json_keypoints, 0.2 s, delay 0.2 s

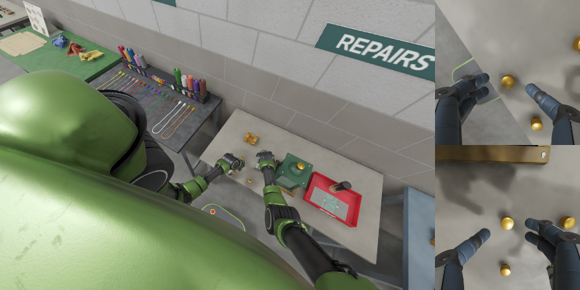R 554 -7 51, -7 -1 -100, -99 -12 7, 52, tips 0 -35 146, 12 34 146, -12 34 146. L 426 115 45, -6 4 -100, 83 -56 -7, 55, tips 0 37 146, 12 -36 146, -12 -36 146. Base. Camera 89 36 1018, 40 26 -88, 54 -84 0
{"right": {"points": [562.8, -5.5, 170.6, 590.2, -2.4, 48.3, 518.4, -10.8, 53.5], "thumb": [0.0, -35.3, 145.6], "index": [11.5, 34.5, 146.1], "middle": [-11.5, 34.2, 146.3]}, "left": {"points": [433.0, 109.9, 164.3, 457.3, 94.0, 41.9, 395.0, 136.0, 47.2], "thumb": [0.0, 36.6, 145.6], "index": [11.5, -35.7, 146.3], "middle": [-11.5, -36.0, 146.3]}, "base": [0.0, 0.0, 0.000]}

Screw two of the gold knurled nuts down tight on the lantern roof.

{"right": {"points": [562.8, -3.5, 164.2, 590.8, 0.0, 41.9, 518.3, -10.2, 47.0], "thumb": [0.0, -36.0, 145.6], "index": [11.5, 34.8, 146.2], "middle": [-11.5, 34.5, 146.3]}, "left": {"points": [432.9, 109.9, 164.4, 457.3, 93.7, 42.0, 394.6, 136.1, 47.4], "thumb": [0.0, 36.4, 145.6], "index": [11.5, -36.4, 146.1], "middle": [-11.5, -36.2, 146.3]}, "base": [0.2, 0.1, 0.000]}
